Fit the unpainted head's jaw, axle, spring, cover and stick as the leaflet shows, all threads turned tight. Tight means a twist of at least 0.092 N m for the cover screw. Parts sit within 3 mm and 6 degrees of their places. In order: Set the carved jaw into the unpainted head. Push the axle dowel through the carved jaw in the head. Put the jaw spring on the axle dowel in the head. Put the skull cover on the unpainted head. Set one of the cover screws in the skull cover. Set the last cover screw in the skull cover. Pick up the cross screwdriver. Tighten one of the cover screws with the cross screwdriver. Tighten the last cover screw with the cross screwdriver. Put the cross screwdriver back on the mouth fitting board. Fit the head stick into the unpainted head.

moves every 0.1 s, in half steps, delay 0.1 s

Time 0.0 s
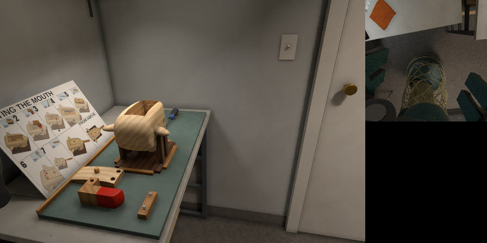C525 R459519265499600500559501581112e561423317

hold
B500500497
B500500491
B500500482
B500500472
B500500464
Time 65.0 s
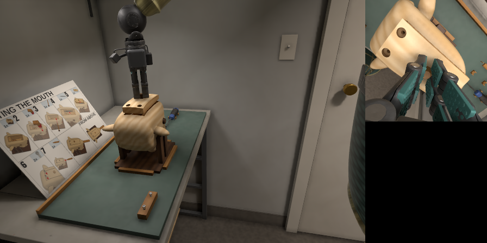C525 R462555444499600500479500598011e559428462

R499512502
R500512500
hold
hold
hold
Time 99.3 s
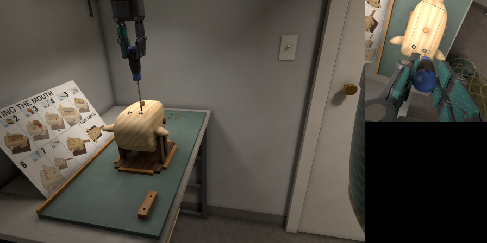C525 R463518428501600501600499494031e556385418

R495500497498394499500e528544578
R495498492498392499500
R497498493499394502500e523548567
R499502494497394501500
R499502494498394499500e517550559
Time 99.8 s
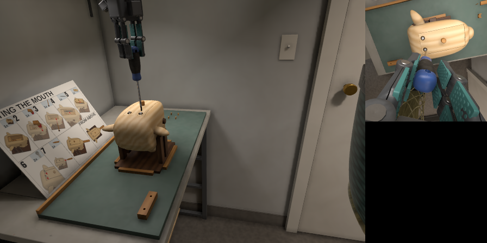C525 R462518427500600500558500581031e563397439

R499500494498394499500
R500498493500392500500e513546549
R501498491500394500500
R503500492498392499500e511544541
R503502495498392499500e511546538
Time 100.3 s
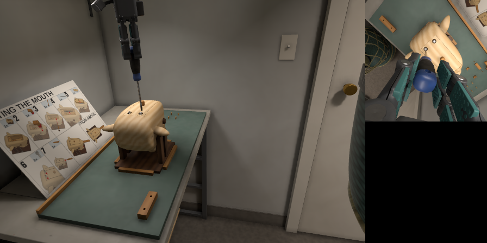C525 R462518426501600501462500592031e567409453

R502500497498394499500
R502498497500394500500e511540531
R505498496500394500500
R507500497498394499500
R506500499498394499500e511538527
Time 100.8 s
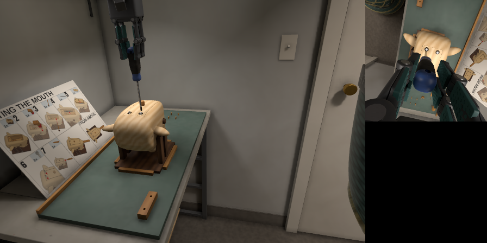C525 R463519426500600502401500516031e570421462

R504500501498394499500
R503500502498394499500e509536523
R503500502500398500500
R503500499500398500500e508530520
R502498501500402500500
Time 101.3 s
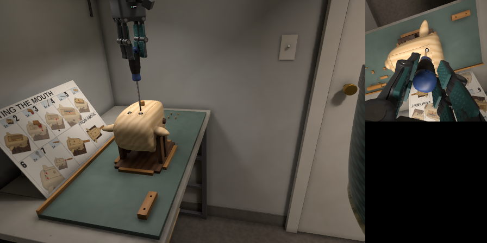C525 R464519426500600501434501425031e572430468

R502500501498434499500
R500500500498474499500
hold
hold
hold
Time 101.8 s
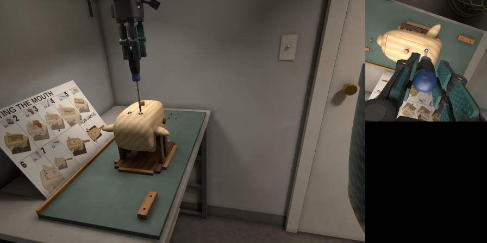C525 R464519427500600500477500403031e573434470

R501498498
hold
R498498496
hold
hold
hold
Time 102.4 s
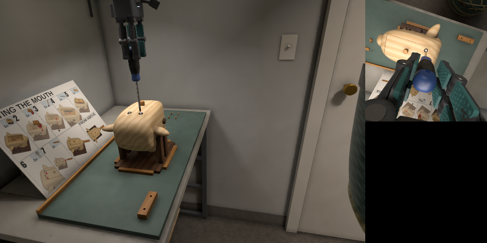C525 R464519426500600500477500403031e573433470

hold
R501504498502504501500
R501510498501508503500
R501512498499512502500
R499510497500522500500
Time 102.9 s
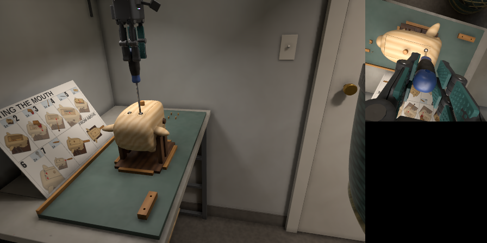C525 R465520426499600501473500404031e573433470

R498508496500554500500e494494494
R498506496500586500500e494486491
R497506498500602500500
R497506498500604500500e490472482
R495506497500604500500
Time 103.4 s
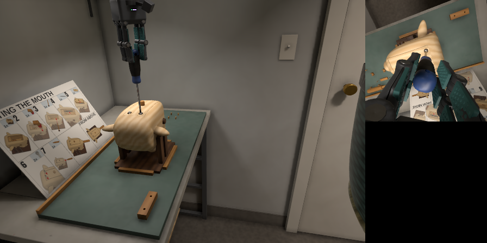C525 R464520426499600500419500442031e572429468

R495506497502606501500e488470478
R497506498502606501500
R496506499500608500500e489466476
R496506502500610500500
R496506502500610500500e486462470
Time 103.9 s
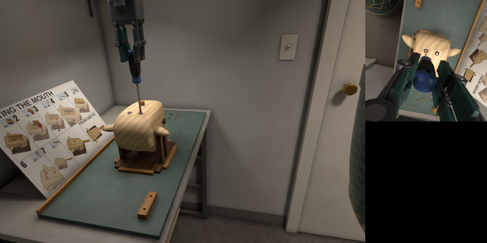C525 R463520425499600500407499537031e569421462

R496506502501610498500
R498506503501610498500e484460463
R499506504501612498500
R501506506501614498500e482456457
R501506506501614498500
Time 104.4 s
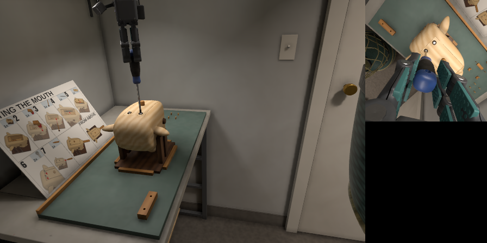C525 R462521426499600500485500599031e567410453

R501506506501614498500e478452445
R502506504501616498500
R505506503501616498500e473450432
R505506503502616497500
R505506503502616497500e465452422
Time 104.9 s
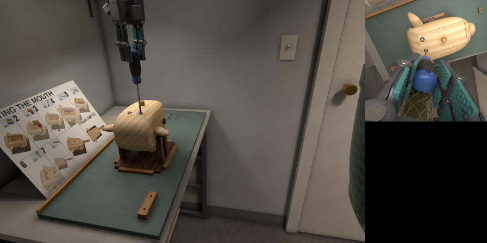C525 R462521428498600499580502559031e563397438

R505506503502614497500
R506506502502614497500e463458411
R507506500502604497500
R504504501502564497500
hold
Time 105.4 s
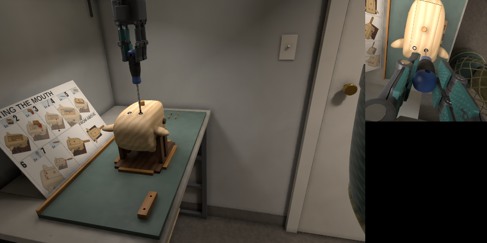C525 R463521428498600499593502464031e555385418

hold
R503504502502500497500
R503502499
R501494498
R501486498502490497500
